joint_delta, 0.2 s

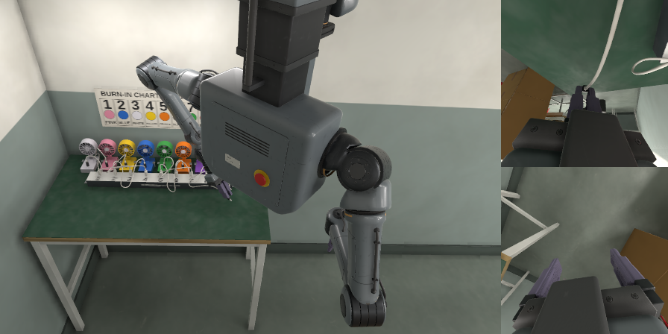R joints -25 26 -33 127 70 -96 -30, 219 -235 126, 0 0 -100, 0 -100 0, 94. L joints 53 81 -124 116 -8 0 -160, 193 299 94, 10 -53 -84, 99 13 3, 11. Torso joints 598. Base. Camera -625 -412 1133, 63 46 -63, 63 -77 7

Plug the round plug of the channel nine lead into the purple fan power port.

L533508516539408425493489 B500500500
